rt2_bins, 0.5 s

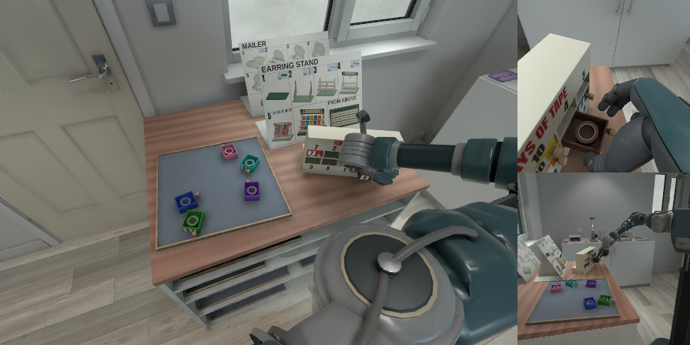R 145 -644 911, 27 -42 -87, -85 -53 0, 58, tips 15 11 124, 23 83 125, 6 84 125, -10 40 65, -21 39 59. Base. Head -50 48. Camera 101 -67 1421, 43 -51 -74, -77 -64 0

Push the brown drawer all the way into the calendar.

0 118 134 154 159 114 77 17 128 115 128 128 141 128 129 141 128 128 128 128 128 128 128 128 128 128 128 128
